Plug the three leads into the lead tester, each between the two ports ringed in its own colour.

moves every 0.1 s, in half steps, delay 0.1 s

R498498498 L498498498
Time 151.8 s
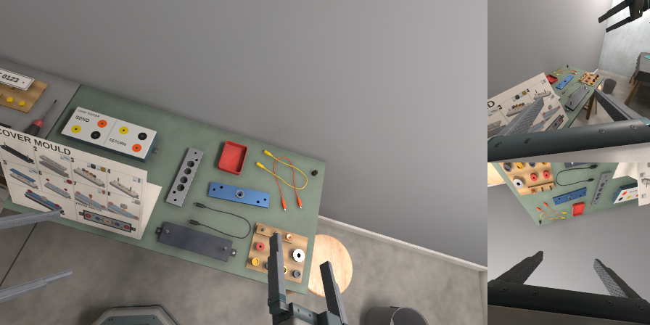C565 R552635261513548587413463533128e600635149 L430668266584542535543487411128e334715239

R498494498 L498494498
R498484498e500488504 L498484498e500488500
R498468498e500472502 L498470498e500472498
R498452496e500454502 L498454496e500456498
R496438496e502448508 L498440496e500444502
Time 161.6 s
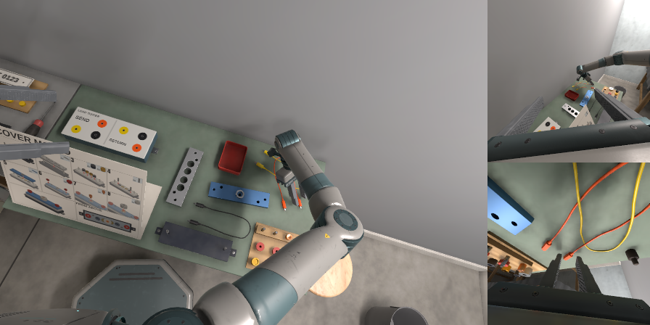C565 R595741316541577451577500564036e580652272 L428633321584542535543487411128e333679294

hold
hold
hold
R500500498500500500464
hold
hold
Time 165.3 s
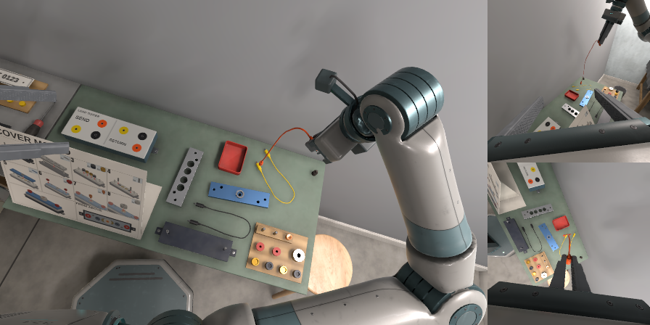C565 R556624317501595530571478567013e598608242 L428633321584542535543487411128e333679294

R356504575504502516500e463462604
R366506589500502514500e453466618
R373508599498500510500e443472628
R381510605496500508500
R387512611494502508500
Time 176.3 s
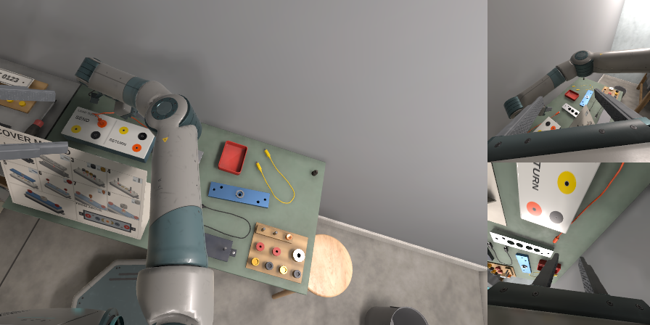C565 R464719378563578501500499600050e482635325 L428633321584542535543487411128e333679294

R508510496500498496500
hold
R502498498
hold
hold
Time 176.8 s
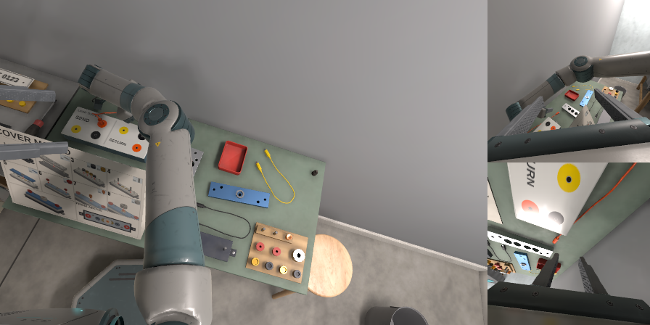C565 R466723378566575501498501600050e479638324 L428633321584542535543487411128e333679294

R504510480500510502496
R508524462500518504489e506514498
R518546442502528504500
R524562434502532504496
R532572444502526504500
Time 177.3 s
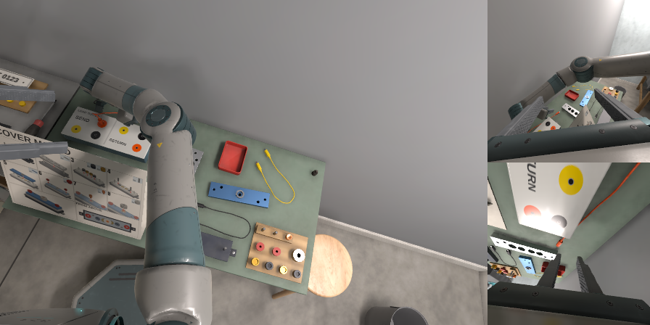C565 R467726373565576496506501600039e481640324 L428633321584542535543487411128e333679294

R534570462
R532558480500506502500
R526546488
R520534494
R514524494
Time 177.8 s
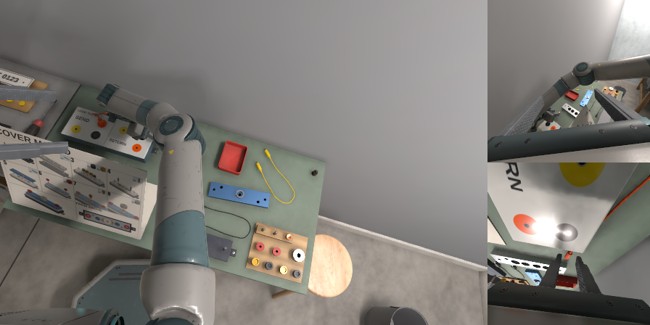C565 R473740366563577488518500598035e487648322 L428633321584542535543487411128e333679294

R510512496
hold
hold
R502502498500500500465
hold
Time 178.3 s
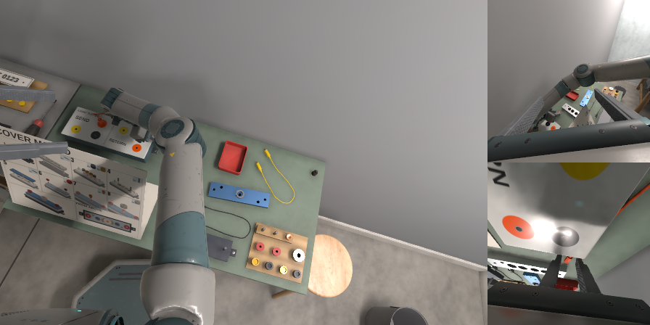C565 R474743366563577488518500598035e487650322 L428633321584542535543487411128e333679294

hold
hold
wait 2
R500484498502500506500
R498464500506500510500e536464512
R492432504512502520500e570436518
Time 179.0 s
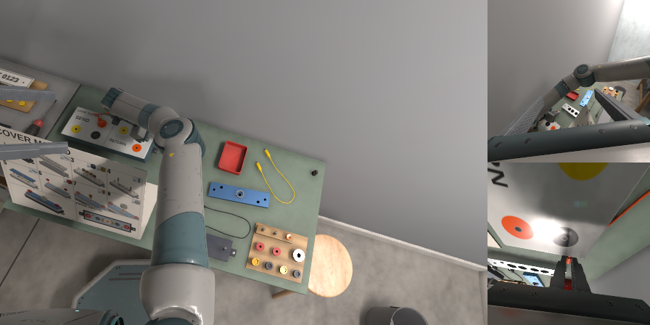C565 R474743366563577488518500598013e487650322 L428633321584542535543487411128e333679294

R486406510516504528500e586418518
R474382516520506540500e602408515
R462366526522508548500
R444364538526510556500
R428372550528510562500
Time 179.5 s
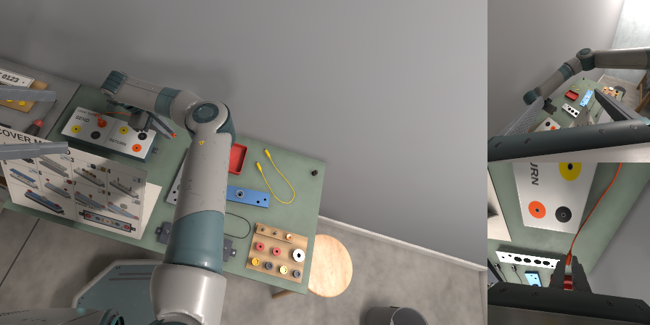C565 R470724369545589497521493597006e506633325 L428633321584542535543487411128e333679294

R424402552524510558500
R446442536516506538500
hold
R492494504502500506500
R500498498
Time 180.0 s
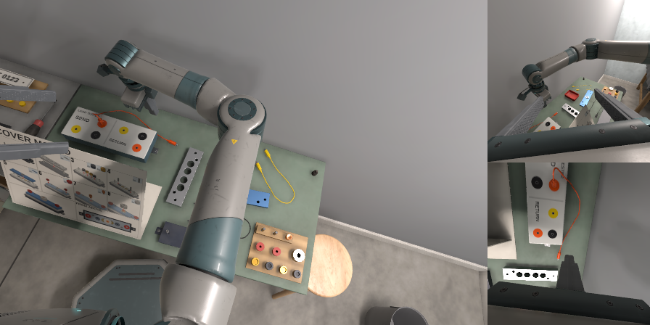C565 R458706377513599509530487595000e519625324 L428633321584542535543487411128e333679294

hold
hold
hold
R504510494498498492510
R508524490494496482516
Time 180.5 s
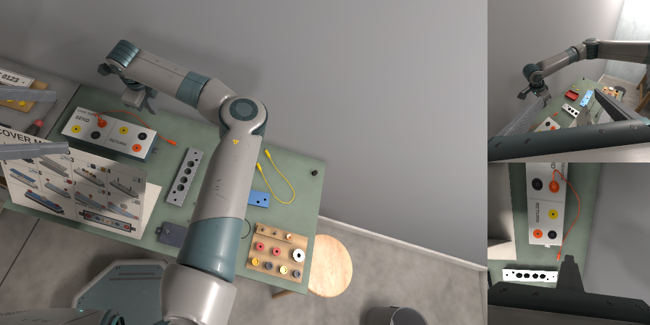C565 R458706377512599509530487595000e520625324 L428633321584542535543487411128e333679294

R514544482488494468500
R520562476482490456514
R524580472476488446500
R530594468472488440508
R534600468472488440500
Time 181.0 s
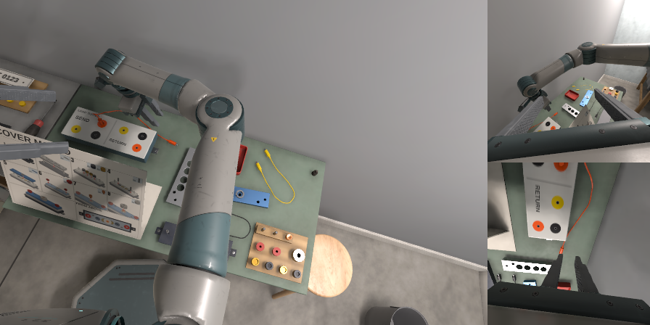C565 R461716374534594501522491597030e506630326 L428633321584542535543487411128e333679294

R536596470476490446497
R536584476484492464500
R536572482492496480497
R534556488e480540488
R528546492
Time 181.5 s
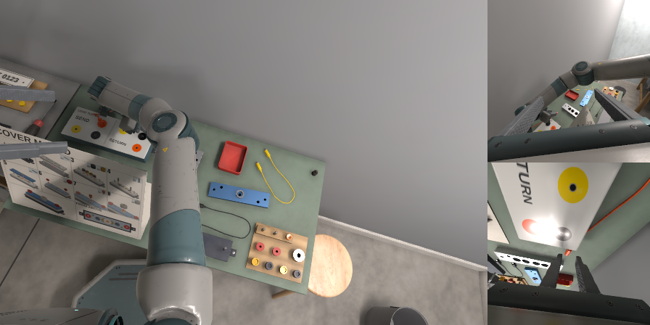C565 R468735369563577491515500599034e483647323 L427633321584542535543487411128e333679294

R520532496
R514522496
R508512496
R506506496500500500466
hold
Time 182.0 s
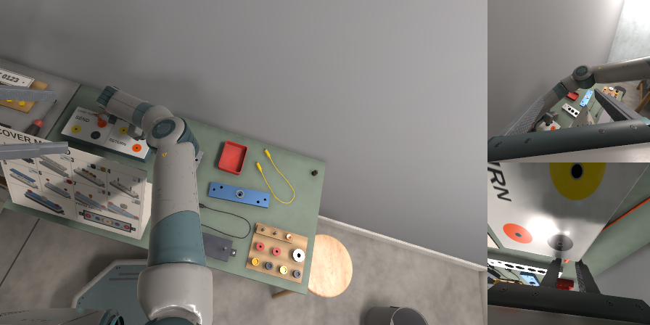C565 R472743368564576491514500599034e483651321 L428633321584542535543487411128e333679294

R502500498
hold
hold
hold
R500484500504500506500
R498464500506500512500
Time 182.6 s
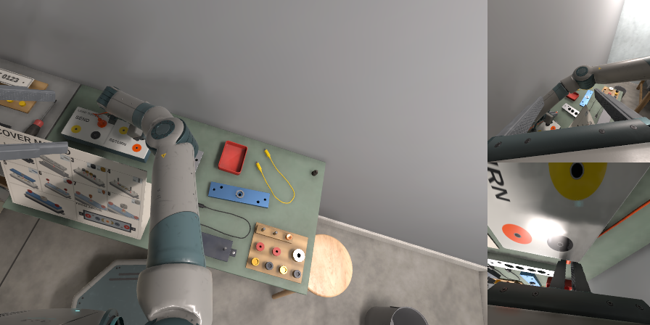C565 R472743368564576490514500599012e482651321 L428633321584542535543487411128e333679294

R494432504510502520500
R488406508514504530500
R476382514518506540500e610406517
R466368522522506548500e614402509
R448364534524508558500e604412503
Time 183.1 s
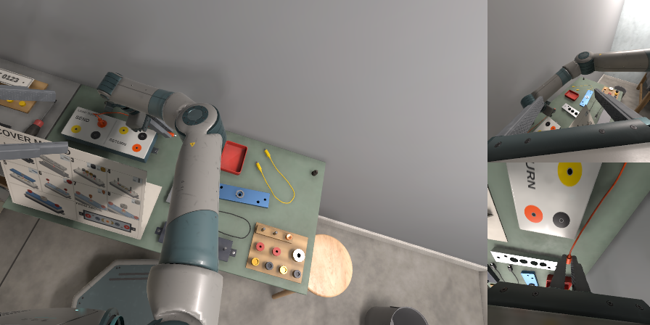C565 R469727370548588498517493598012e499639325 L428633321584542535543487411128e333679294

R432370544524510564500
R416392554524510568500
R406416555526510570500
R410442540524510570500
R422462516524512572500
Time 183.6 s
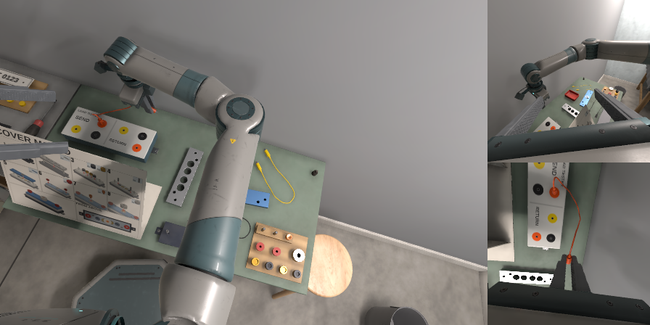C565 R453704380505599513528487595012e518625324 L428633321584542535543487411128e333679294

R444482476522512572500e618558451
R466502438522510572500e640574431
R487524404520510572500e655596405
R497546384516508570500e649610387
R501568388512506562500e621616385
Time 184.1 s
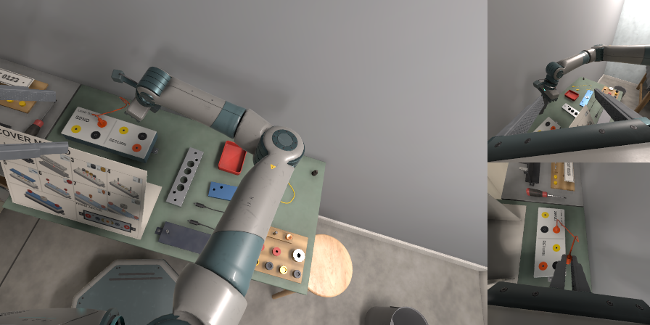C565 R444703372459586529542490590012e543636313 L428633321584542535543487411128e333679294

R497582404510504552500e587610394
R494586432508502540500
R490580454506502528500
R492562472504500518500
R494546482502500510500
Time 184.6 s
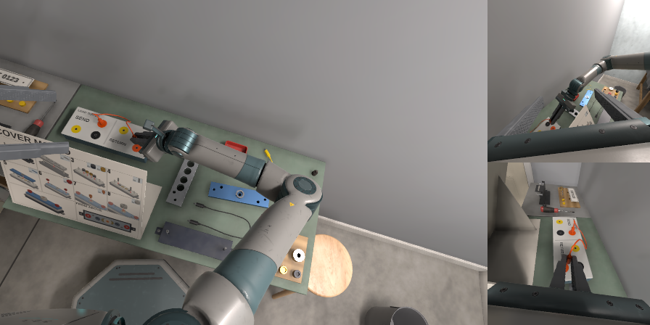C565 R443719356434567535546499589012e561658293 L428633321584542535543487411128e333679294

R498526490
R498512494
hold
hold
hold
hold
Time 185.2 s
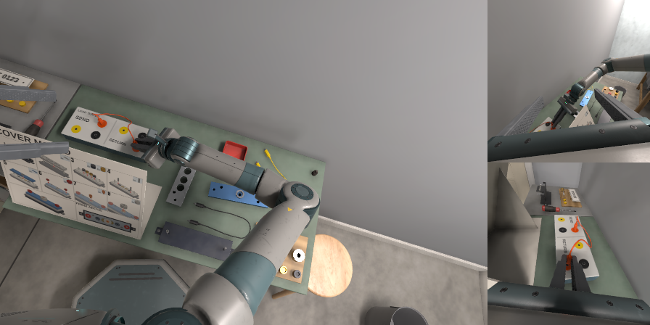C565 R443724355432565535546500589012e561663290 L428633321584542535543487411128e333679294

hold
R498498498
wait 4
R498502498
R498508500
R498512500
R498514500
R498512498
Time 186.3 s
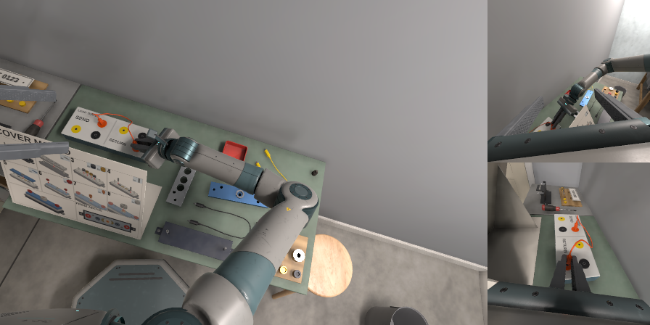C565 R442726355432565535546500589012e560663290 L428633321584542535543487411128e333679294

R500512498
R500512498
R500512498
R498514498
R498518498
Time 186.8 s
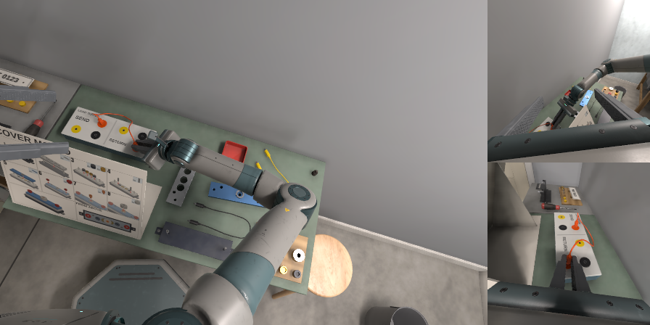C565 R442728355432564535546500589012e560664290 L428633321584542535543487411128e333679294

R498522498
R498524498
R498528498
R498532498
R498536498
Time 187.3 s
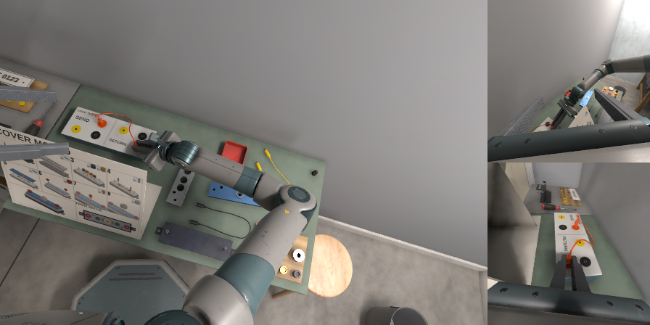C565 R442729355431563536546500589012e560665289 L428633321584542535543488411128e333679294

R498538498
R498500500500500500500
R498500500498500496500
hold
hold
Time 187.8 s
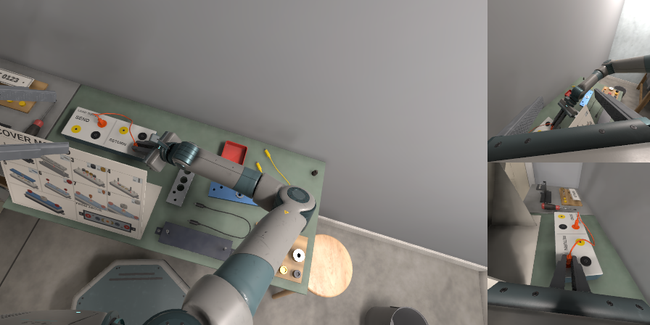C565 R442730355431563536546500589012e560666289 L428633322584542535543487411128e333680294

hold
hold
R498500498500502498514
hold
hold
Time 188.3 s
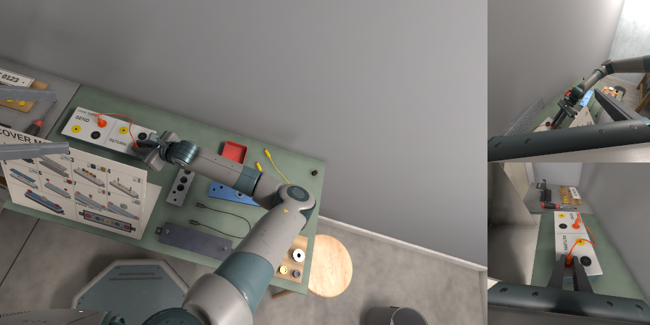C565 R442730355432564536546500589026e560666289 L428633321584542535543487411128e333679294

hold
R500498498500500500500
R500498498
R500496498
R508486494494504502500
R520472488488508506500
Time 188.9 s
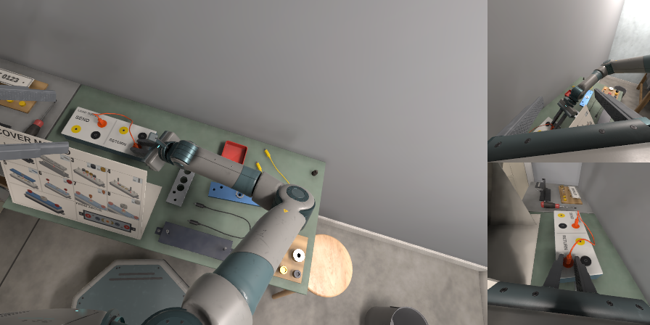C565 R442730355432564536547500588026e559666289 L428633321584542535543487411128e333679294

R542452480476518512500
R562436472462526516500
R590432470446536524500
R614436471434542528504
R632458475424546532500
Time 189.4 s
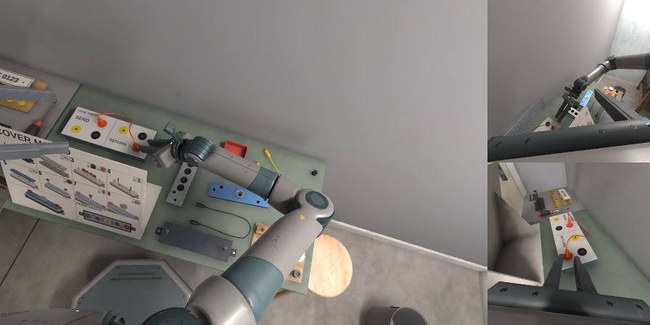C565 R454719351431565532560526576026e568659285 L428633321584542535543487411128e333679294

R640476481420548532500
R636490481420550532500
R630498477420552532505
R618502467420554530500
R610502459420556530503e538472442
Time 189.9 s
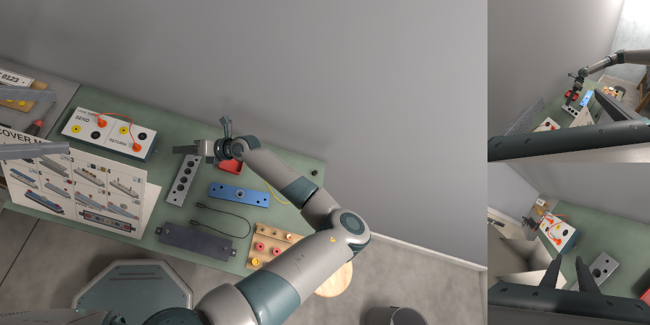C565 R483716347426564520567570523035e583650270 L428633321584542535543487411128e333679294

R598504449422558528500e538468438
R590504442422560528500
R582504434424562526500
R576502430424562526505
R570498420422562524500
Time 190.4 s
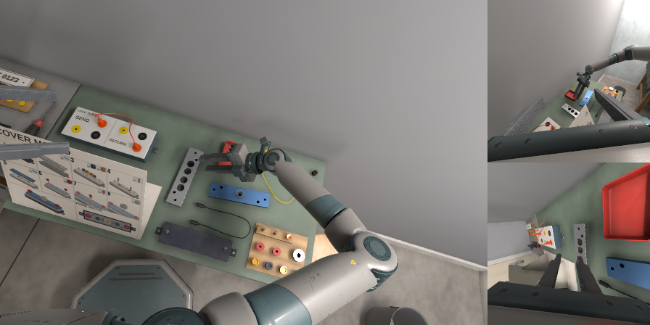C565 R504717336422559518546575453043e591643256 L428633321584542535543487411128e333679294

R564494414422560522503
R555488404422562520500
R545486394424562518500
R529492394426560514500
R517506400432556512503
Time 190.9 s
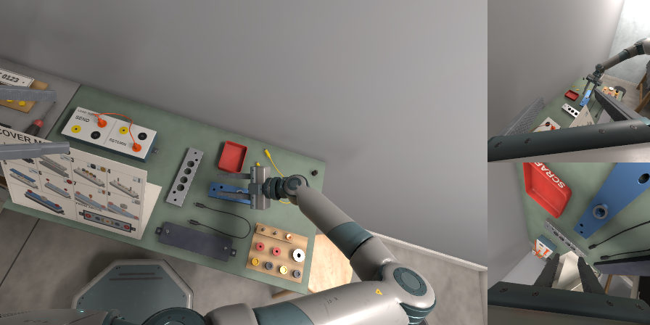C565 R516716318422559521504538408046e598632239 L428633321584542535543487411128e333679294

R498528422442546508500
R486544444454536506500
R478548468468524502500
R480542484480514502500
R486526492
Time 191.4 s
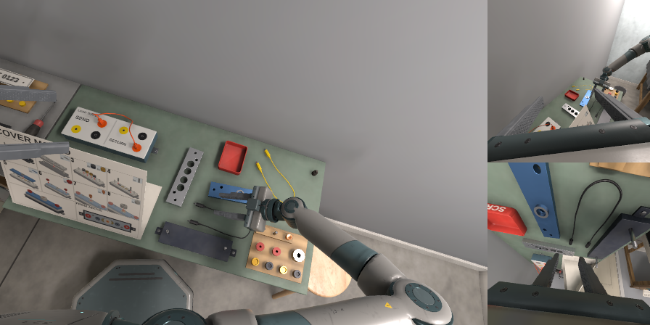C565 R516723304425563521475502403049e600627232 L428633321584542535543487411128e333679294

hold
hold
hold
hold
R486508504500500498495
R474522510502498498487
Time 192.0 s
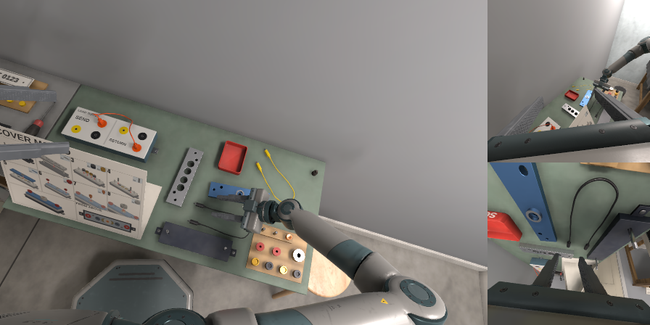C565 R515725304425563521473500404049e599629233 L428633321584542535543487411128e333679294

R458542516
R450556518502498500497
R450560516e480558552
R454556512e482550544
R466546508e484538538
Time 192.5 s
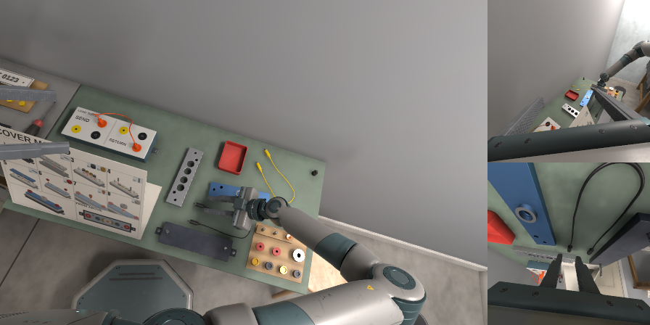C565 R507734307425563520474500403033e597637240 L428633321584542535543487411128e333679294

R472538504
R480528502
R486520502
hold
R494504498
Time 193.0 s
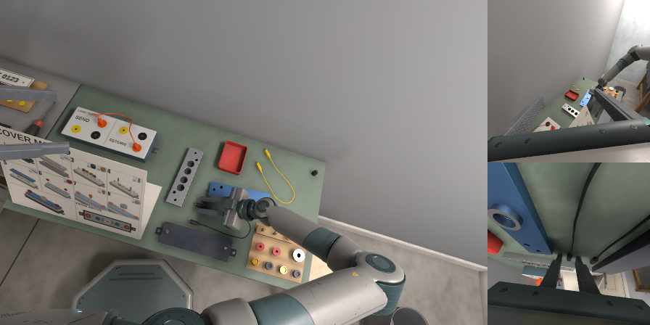C565 R502742308425563520474500403033e594644246 L428633321584542535543487411128e333679294

hold
R498500498500500500467
hold
hold
hold
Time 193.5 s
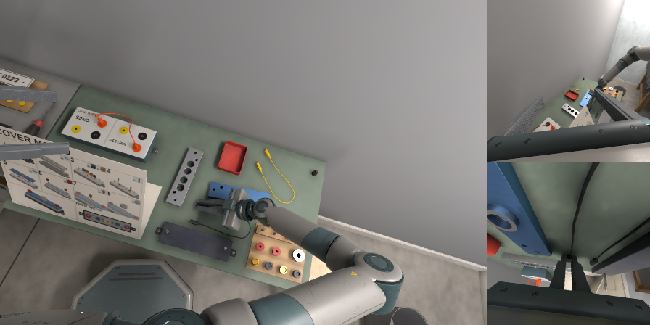C565 R501743308425563520474500403012e594644246 L428633321584542535543487411128e333679294

hold
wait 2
R498482500
R498460502502498498500
R496426502504496498500
R496398502506494498500
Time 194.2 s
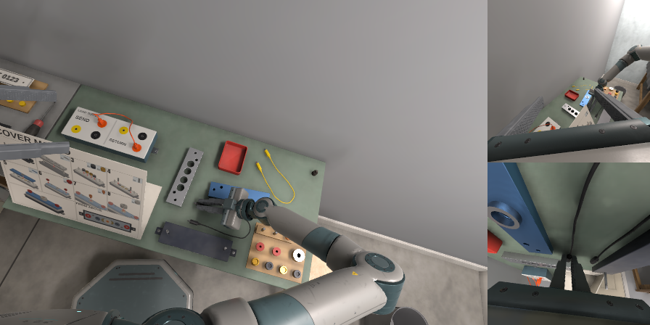C565 R501741309425563520474500403012e595643246 L428633322584542535543487411128e333679294

R496370502506494498500
R494352504506494498500
R494342504506494498500
R494340504508492498500
R494340504508492498500
